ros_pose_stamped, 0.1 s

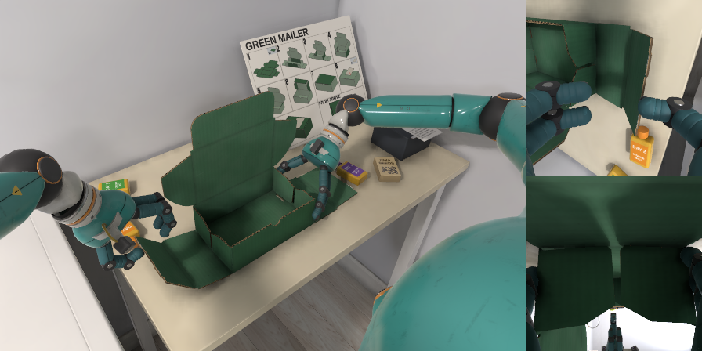R 517 -159 30, -7 77 -64, -100 -9 0, 126, tips 0 -75 145, 12 67 148, -12 76 145. L 501 172 123, 0 -52 -85, -1 85 -52, 37, tips 0 28 129, 12 -26 130, -12 -26 130. Base. Camera 62 297 617, 60 -49 -64, -62 -78 2
right_pose: {position: {x: 0.5168, y: -0.1589, z: 0.0297}, orientation: {x: -0.669, y: 0.609, z: 0.314, w: 0.288}}
right_gripper: {position: 0.1261}
right_thumb: {thumb_x: 0.0000, thumb_y: -0.0751, thumb_z: 0.1445}
right_index: {index_x: 0.0115, index_y: 0.0674, index_z: 0.1485}
right_middle: {middle_x: -0.0115, middle_y: 0.0763, middle_z: 0.1454}
left_pose: {position: {x: 0.5007, y: 0.1724, z: 0.1226}, orientation: {x: -0.004, y: 0.962, z: -0.273, w: 0.001}}
left_gripper: {position: 0.0370}
left_thumb: {thumb_x: 0.0000, thumb_y: 0.0279, thumb_z: 0.1294}
left_index: {index_x: 0.0115, index_y: -0.0261, index_z: 0.1302}
left_middle: {middle_x: -0.0115, middle_y: -0.0264, middle_z: 0.1301}
base: {forward: 0.0000, left: 0.0000, turn_left: 0.000}

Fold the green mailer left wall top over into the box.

right_pose: {position: {x: 0.5169, y: -0.1590, z: 0.0283}, orientation: {x: -0.668, y: 0.610, z: 0.314, w: 0.287}}
right_gripper: {position: 0.1152}
right_thumb: {thumb_x: 0.0000, thumb_y: -0.0625, thumb_z: 0.1485}
right_index: {index_x: 0.0115, index_y: 0.0673, index_z: 0.1486}
right_middle: {middle_x: -0.0115, middle_y: 0.0568, middle_z: 0.1512}
left_pose: {position: {x: 0.5010, y: 0.1900, z: 0.1014}, orientation: {x: -0.002, y: 0.953, z: -0.302, w: 0.001}}
left_gripper: {position: 0.0280}
left_thumb: {thumb_x: 0.0000, thumb_y: 0.0243, thumb_z: 0.1295}
left_index: {index_x: 0.0115, index_y: -0.0212, index_z: 0.1306}
left_middle: {middle_x: -0.0115, middle_y: -0.0215, middle_z: 0.1305}
base: {forward: 0.0000, left: -0.0001, turn_left: 0.000}
